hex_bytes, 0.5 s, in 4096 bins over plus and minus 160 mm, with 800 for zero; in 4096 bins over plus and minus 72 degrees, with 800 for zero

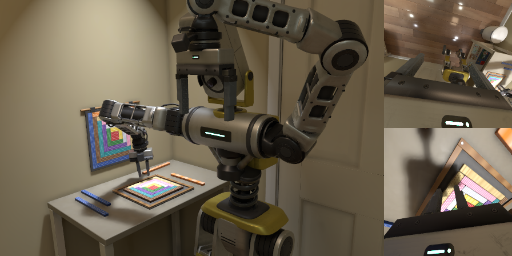R -250 576 1540, 8 100 0, 99 -8 6, 30. L 23 118 659, 0 100 0, -72 0 69, 110. Base. Camera 628, -1 22 97, 100 3 0

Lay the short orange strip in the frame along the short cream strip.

E5C88686F8DB807BAFBB0800800800800800800000800800800
